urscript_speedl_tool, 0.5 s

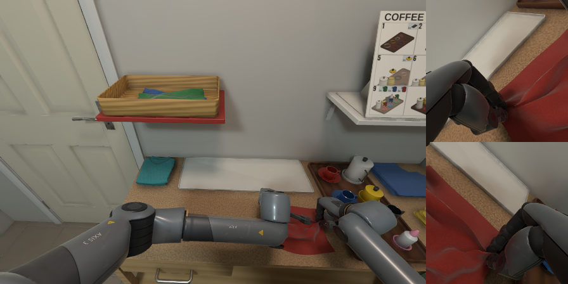R 391 635 352, 1 100 0, -1 0 100, 0, tips 17 32 123, 23 47 124, 6 48 125, -14 43 56. L 203 620 376, -1 100 1, -25 1 -97, 0, tips 18 -37 123, 24 -51 125, 6 -47 124, -14 -43 56. Base. Head 6 38. Camera 674, 0 62 79, 100 0 0

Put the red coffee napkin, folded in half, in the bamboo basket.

speedl(in_tool([0.000, 0.001, -0.020, 0.00, 0.00, -0.01]), a=5) # right
rq_move(255) # right
set_thumb([0.000, 0.000, 0.000]) # right
set_index([0.000, 0.000, 0.000]) # right
set_middle([0.000, 0.000, 0.000]) # right
set_ring([0.000, 0.000, 0.000]) # right
speedl(in_tool([0.000, 0.001, -0.003, 0.00, 0.00, 0.00]), a=5) # left
rq_move(255) # left
set_thumb([0.000, 0.000, 0.000]) # left
set_index([0.000, 0.000, 0.000]) # left
set_middle([0.000, 0.000, 0.000]) # left
set_ring([0.000, 0.000, 0.000]) # left
set_base([0.000, 0.000, 0.000])
set_head([0.00, 0.00])
